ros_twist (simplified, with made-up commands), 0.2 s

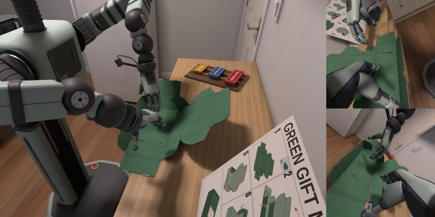R 457 -174 979, 6 8 -100, 37 92 9, 81, tips 13 -11 103, 18 89 104, 3 89 105, -11 90 102. L 400 11 963, -25 18 -95, -62 72 30, 81, tips 12 10 103, 18 -89 104, 3 -90 105, -11 -90 102. Base. Camera 611 -583 1399, -19 78 -60, 98 22 -4

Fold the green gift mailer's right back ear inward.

right_twist: {linear: {x: -0.003, y: -0.102, z: 0.006}, angular: {x: 0.05, y: 0.04, z: -0.28}}
right_gripper: {position: 0.081}
right_thumb: {thumb_x: 0.000, thumb_y: 0.000, thumb_z: 0.000}
right_index: {index_x: 0.000, index_y: 0.000, index_z: 0.000}
right_middle: {middle_x: 0.000, middle_y: 0.000, middle_z: 0.000}
right_ring: {ring_x: 0.000, ring_y: 0.000, ring_z: 0.000}
left_twist: {linear: {x: -0.016, y: -0.005, z: -0.019}, angular: {x: 0.08, y: 0.08, z: 0.45}}
left_gripper: {position: 0.081}
left_thumb: {thumb_x: 0.000, thumb_y: 0.000, thumb_z: 0.000}
left_index: {index_x: 0.000, index_y: 0.000, index_z: 0.000}
left_middle: {middle_x: 0.000, middle_y: 0.000, middle_z: 0.000}
left_ring: {ring_x: 0.000, ring_y: 0.000, ring_z: 0.000}
cmd_vel: {linear: {x: 0.000, y: 0.000}, angular: {z: 0.00}}
